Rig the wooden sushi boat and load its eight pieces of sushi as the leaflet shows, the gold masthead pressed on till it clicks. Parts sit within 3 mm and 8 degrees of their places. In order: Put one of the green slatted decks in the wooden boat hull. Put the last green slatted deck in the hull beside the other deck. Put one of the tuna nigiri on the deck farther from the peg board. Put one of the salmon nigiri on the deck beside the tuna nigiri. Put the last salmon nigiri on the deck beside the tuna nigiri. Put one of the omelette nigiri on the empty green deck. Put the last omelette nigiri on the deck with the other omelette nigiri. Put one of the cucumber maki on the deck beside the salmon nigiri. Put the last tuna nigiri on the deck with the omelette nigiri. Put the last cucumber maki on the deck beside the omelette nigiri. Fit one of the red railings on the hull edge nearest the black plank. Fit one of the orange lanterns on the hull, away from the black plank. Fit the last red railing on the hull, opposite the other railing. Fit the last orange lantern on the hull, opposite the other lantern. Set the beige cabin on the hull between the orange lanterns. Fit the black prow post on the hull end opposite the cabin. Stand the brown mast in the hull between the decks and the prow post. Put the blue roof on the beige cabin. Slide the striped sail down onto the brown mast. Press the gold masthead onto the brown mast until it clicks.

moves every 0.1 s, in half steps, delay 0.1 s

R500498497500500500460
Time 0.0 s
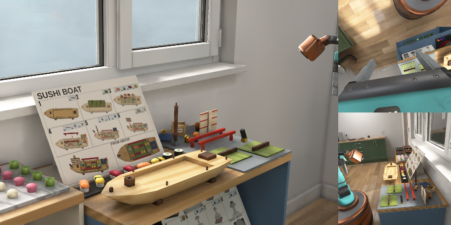C515 R644584640500600500423500437110

R493504501500500500460
R482512510500502500460
R462530527500512500460
R440548545500526500474
R420564559500546500500
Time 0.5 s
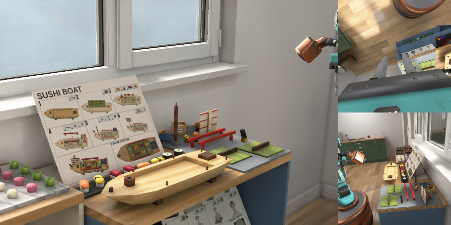C515 R641587643500600500421500439034

R409572567500562500500
R403576570503574500500
R402578572503580500500
R402580572501584501500
R402580572501584501500
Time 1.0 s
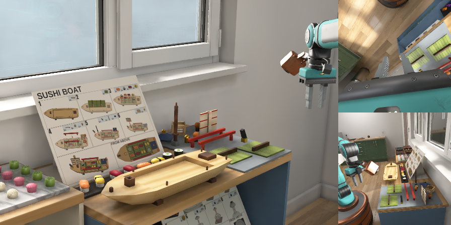C515 R623602657500600500402500480034

R402582572501584501500
R403582570503584500500
R403584570503584500500
R406586570501584501500
R409590567501576501500
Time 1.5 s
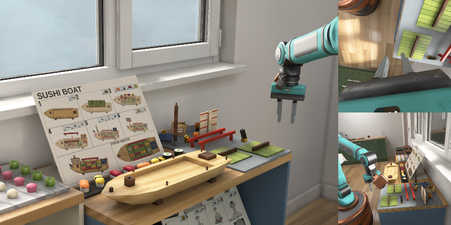C515 R604619671500600500407500537034

R415592562500564500500
R432584548500546500500
R453570532500528500500
R474548517
hold
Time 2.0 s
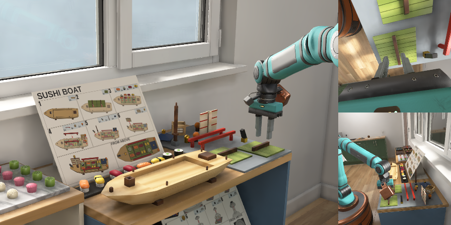C515 R589636682500600500427500568034

hold
hold
R499498499
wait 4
R500494497
hold
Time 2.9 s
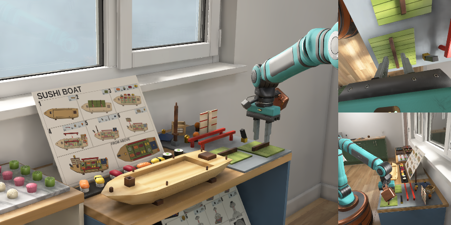C515 R588638683500600500428500569034

hold
hold
R500498497
R500504497
R500512497
R499522499
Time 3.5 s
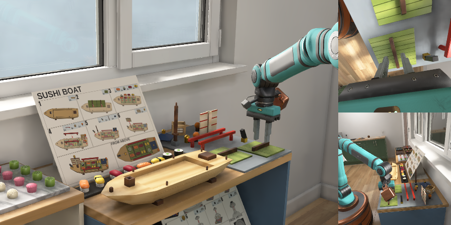C515 R588639683500600500428500569034

R499530499
R499528499
R500524497
hold
hold
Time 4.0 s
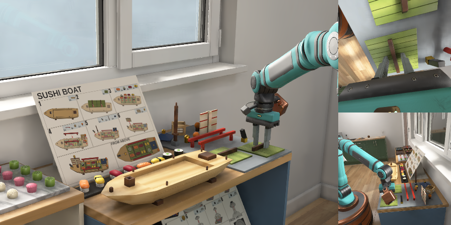C515 R588644683500600500428500569034

hold
hold
R500498497500500500493
hold
R500498497500500500493
hold
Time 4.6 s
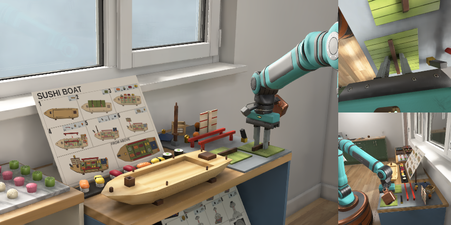C515 R588645683500600500428500569027

R499496499501500501493
hold
R499496499501500499495
hold
R500498497500500500497
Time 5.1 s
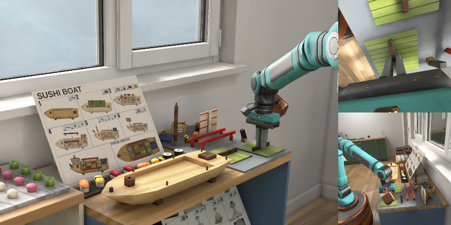C515 R588645683500600500428500569010

hold
R500494497
R497482497
R494464494501498499500
R480436483501492499500
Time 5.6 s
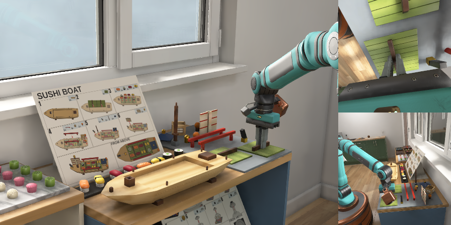C515 R588644683500600500428500569009

R465414470500484500500
R444408449500470500500
R427414432500456500500
R414428419500446500500
R407442412500440500500
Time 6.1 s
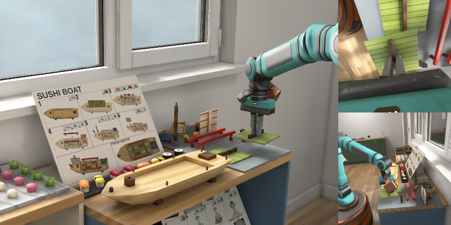C515 R581630676500600500419500558009

R403454408500436500500
R402464403500434500500
R399474400499434501500
R399482398499434501500
R397490399499436501500
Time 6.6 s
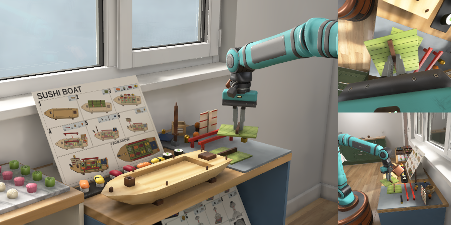C515 R562621658501600501402501518009

R399496398499436501500
R399502398499436501500
R400506396499438501500
R402508395500438503500
R404512395500440503500
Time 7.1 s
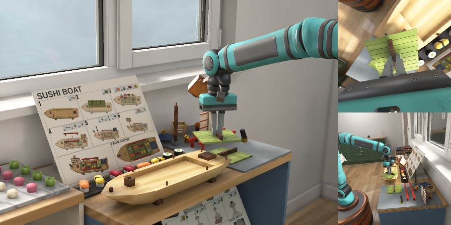C515 R542621638501600500403501474009

R404516395499440501500
R407520398500442500500
R418528406500448500500
R435536423499458501500
R458542449499472501500
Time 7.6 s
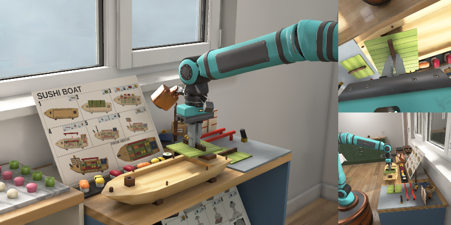C515 R523624618501600501422501438009

R479544473
R493532487
R499516496
hold
hold
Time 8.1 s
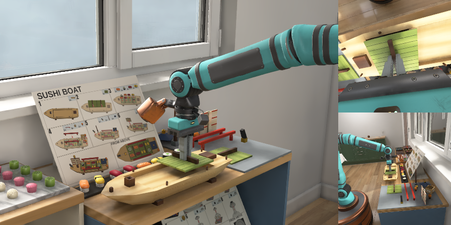C515 R518631611500600500430501429009

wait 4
R503498500
hold
hold
R503498500
hold
hold
R501502499
R501508499
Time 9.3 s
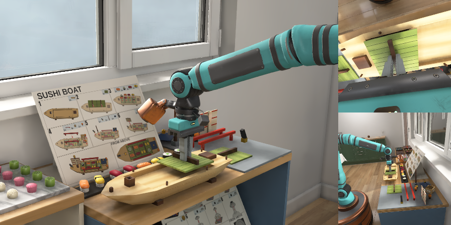C515 R518632612500600500430500429009

R501514499
R501520499
R501522499
R501524499
R501520501
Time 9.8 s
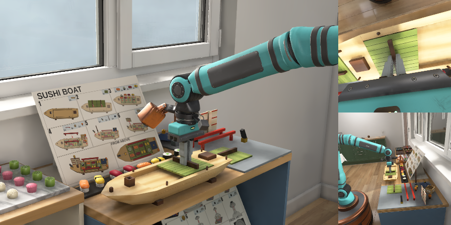C515 R518636611500600500430500429009

R501516501
hold
hold
hold
R501500499499500501525
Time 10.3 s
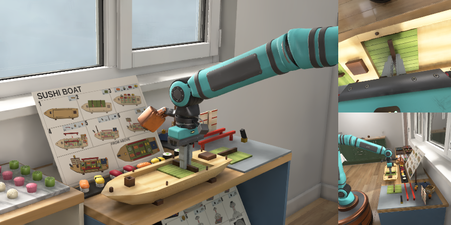C515 R518638612500600500430500429009

hold
hold
hold
R501494499
R501482499
R504464501
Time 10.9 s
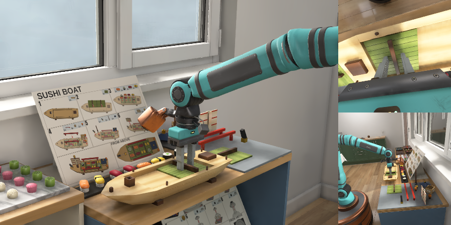C515 R518639612500600500430499429034

R514448514500508500500
R525440531500520500500
R544450555500542500500
R558466575500564500500
R567482588501580499500
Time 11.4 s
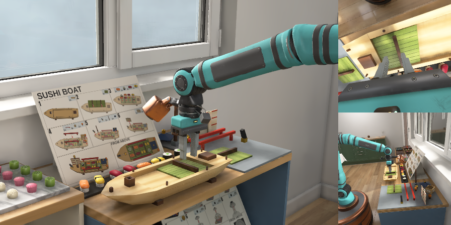C515 R521630616500600499423499436034

R572496595501588499500
R574506595501590499500
R574512595501592499500
R573514594501592499500
R572516595501592499500
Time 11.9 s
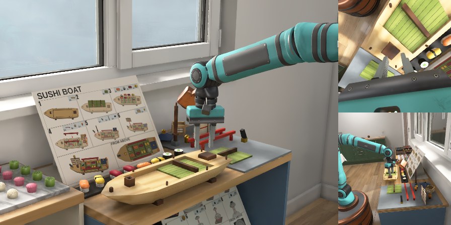C515 R534629634500600499401499489034

R572518595501592499500
R572518595501592499500
R574522595501586499500
R573526594501578499500
R559532577501556499500
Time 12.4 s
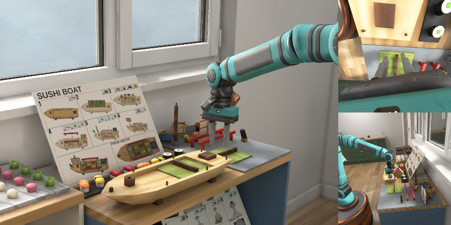C515 R548633653499600500413500550034

R542532554501532499500
R524522530501514499500
R513512513
hold
hold
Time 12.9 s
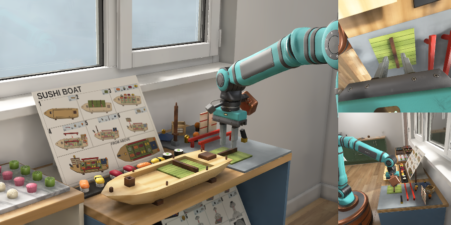C515 R557638664500600500428500570034

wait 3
R499498496
R497496497
hold
hold
R500498497
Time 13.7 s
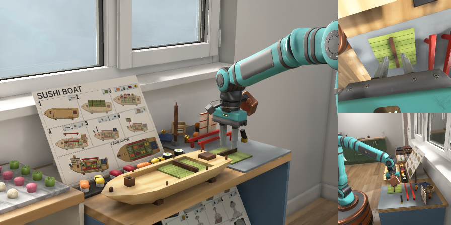C515 R556638664500600500428500570034

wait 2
R499504499
R499512499
R499522499
R499528499
R500526497
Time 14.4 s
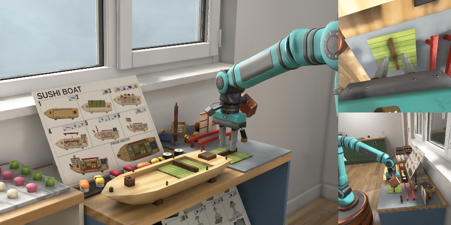C515 R556641664500600500428500570034

R500522497
hold
hold
hold
hold
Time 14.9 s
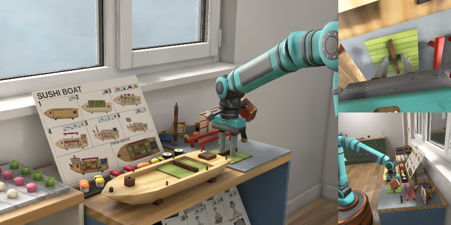C515 R556645664500600500428500570034

R501498499500500500493
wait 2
R499498499
R499498499500500500493
R499498499500500500493
R500498497500500500493
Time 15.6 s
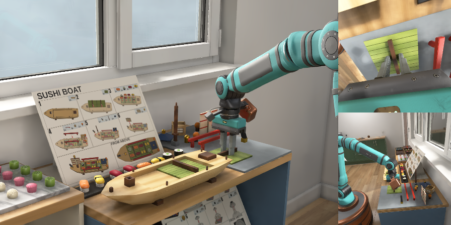C515 R556645664500600500428500570020

R500498497500500500493
R500498497500500500494
R501498499500500500495
hold
R501498499501500501497
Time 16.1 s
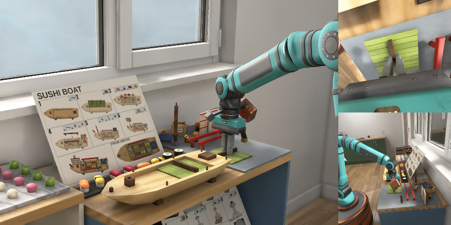C515 R556645664500600500428500570010

hold
hold
R500494497500500500497
R496482493
R489462489500498500500
R477432477500494500500
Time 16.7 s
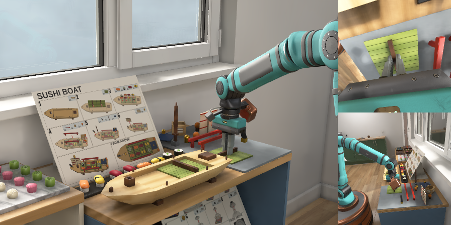C515 R556644664500600500428500570009

R466404463500486500500
R451390445500472500500
R440392428500456500500
R428408411500442500500
R423424399500432500500
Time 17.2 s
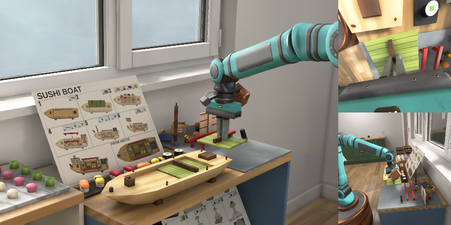C515 R549628657500600500420500560009

R417444391500426500500
R416462384499422501500
R413480378499420501500
R413492378499420501500
R412502376499422501500
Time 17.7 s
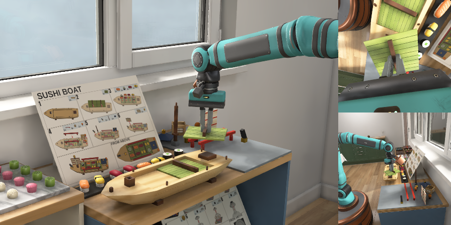C515 R533617635500600500401500514009

R414510377499422501500
R414518377499424501500
R413522378499426501500
R410526381499430501500
R407530386499436501500
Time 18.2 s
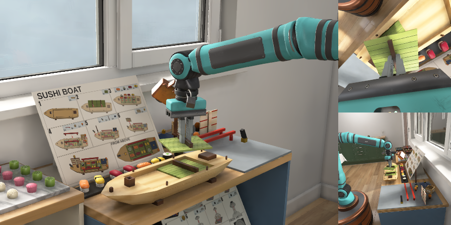C515 R516619611501600500408501461009

R407538395499446501500
R410546406499458501500
R431552430499472501500
R455550455499484501500
R479534479499492501500
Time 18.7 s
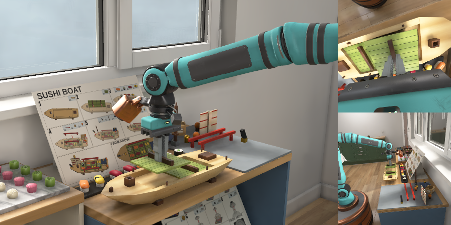C515 R498627591501600500428501431009

R492518491
hold
hold
hold
hold
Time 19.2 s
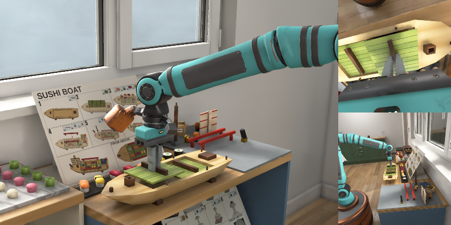C515 R495632588500600500430500429009

hold
hold
R504498501
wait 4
R504500499
R504506499
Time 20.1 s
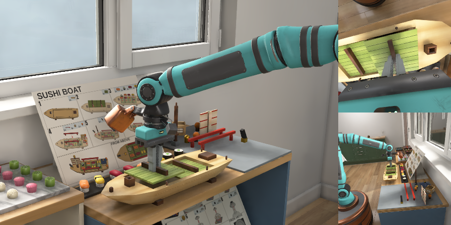C515 R495632589500600500430500429009

R504514499
R501520499
R501522499
R501522499
R503520500
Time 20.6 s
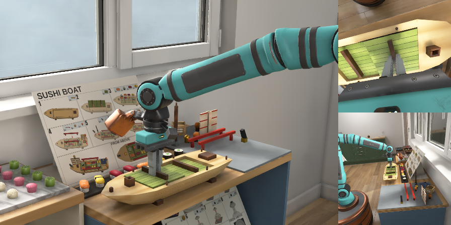C515 R495636588500600500430500429009

R503516500
hold
hold
hold
hold
R501498499500500500532
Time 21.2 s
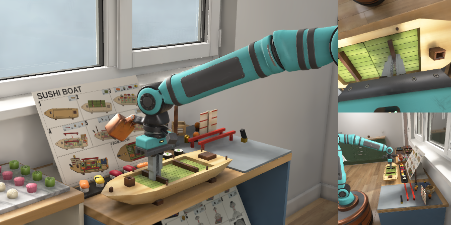C515 R495638588500600500430500429009

hold
hold
hold
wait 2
R503490500
R503480500
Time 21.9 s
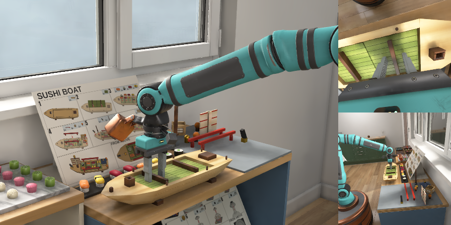C515 R495638588500600500430500429041

R496468504501500501500
R483460511503500503500
R460462525507500507500
R433472543514500514500
R411484558520502520500
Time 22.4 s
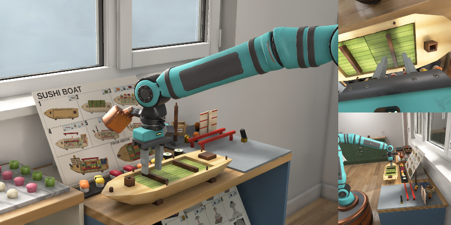C515 R492633591498600502430500429041

R399492566524502524500
R401504565523502523500
R412514559521500521500
R430524546517500517500
R455528534
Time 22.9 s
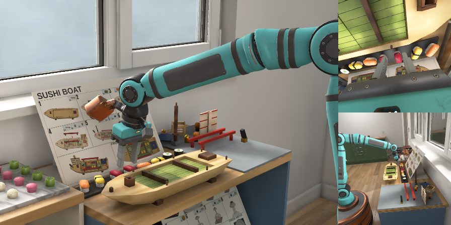C515 R473633603484597516429500429041

R473524521
R489514511
hold
R501500501501500501500
hold
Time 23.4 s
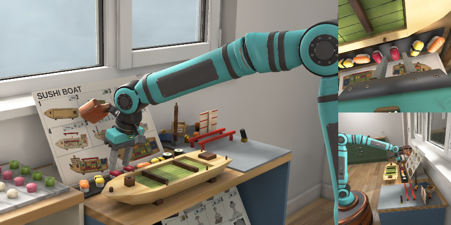C515 R468637606481596519429500429041

hold
hold
R499508501500496500500
R497518503500494500500
R494530506500494500500
R493538507
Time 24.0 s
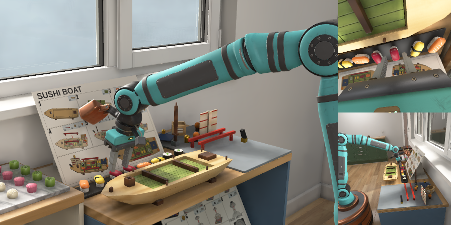C515 R467638606480596519430500428041

R494536508
R496528507
R499516504
hold
hold
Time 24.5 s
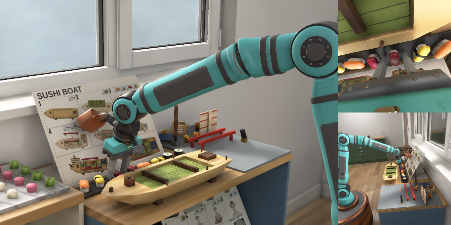C515 R466645608480596519432500427041

hold
hold
R501498499500500500497
R501498499500500500496
hold
R503496500500500500497
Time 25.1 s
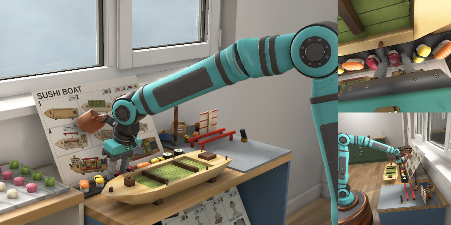C515 R466646608480596519432500427037

hold
R503496500500500500497
hold
R503496500500500503497
hold
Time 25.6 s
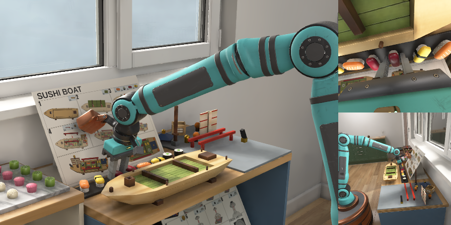C515 R466645608480596519432500427028

R503496500500500500497
R501498499500500500500
R501498499500500500497
hold
hold
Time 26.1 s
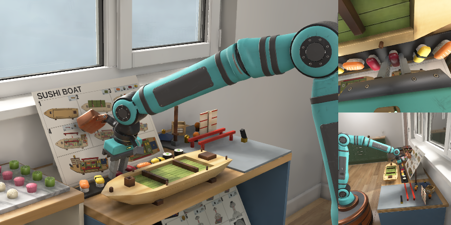C515 R466645608480596519432500427024

R503490500
R503476500500498500500
R509454497500488500500
R517430492500470500500
R530420485500448500500
R544420479500432500500
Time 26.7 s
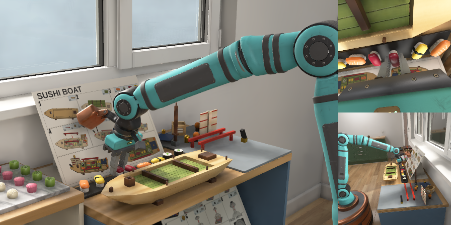C515 R467640607479596518436500423024

R555432473500422500500
R565444469500418500500
R574456464499416501500
R578464462499414501500
R584472462500414500500
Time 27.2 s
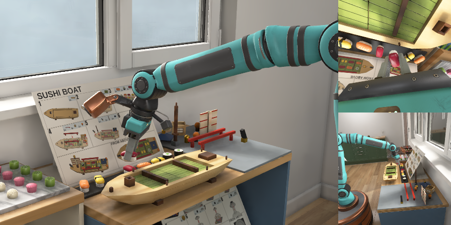C515 R477627602473596505482501402024

R585478461500414500500
R588486461500414500500
R588492461499414499500
R586506462499418499500
R581520465499428499500
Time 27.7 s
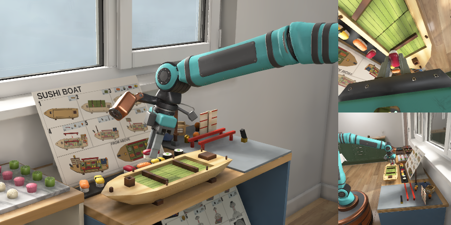C515 R494624595474596490540501409024

R567534471499444499500
R545540480499464499500
R527536490499480499500
hold
hold
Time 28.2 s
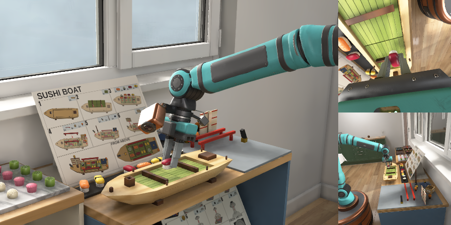C515 R505630590480596481571501429024

R503500497
hold
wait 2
R501506499
R503516500500502500500
R503526500
